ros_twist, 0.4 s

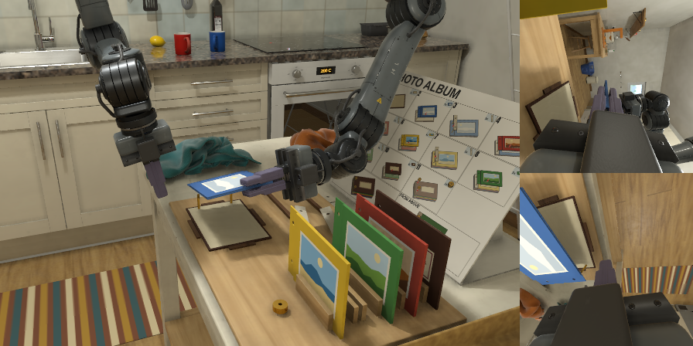R 307 -39 907, -6 20 -98, 33 -92 -21, 0. L 369 128 938, 47 -88 -6, -21 -17 96, 9. Base. Camera 1111 114 1283, -92 4 -40, 4 100 1

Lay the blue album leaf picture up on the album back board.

right_twist: {linear: {x: 0.000, y: 0.000, z: 0.000}, angular: {x: 0.00, y: 0.00, z: 0.00}}
right_gripper: {position: 0.000}
left_twist: {linear: {x: -0.002, y: -0.002, z: -0.051}, angular: {x: -0.06, y: -0.02, z: -0.02}}
left_gripper: {position: 0.000}
cmd_vel: {linear: {x: 0.000, y: 0.000}, angular: {z: 0.000}}
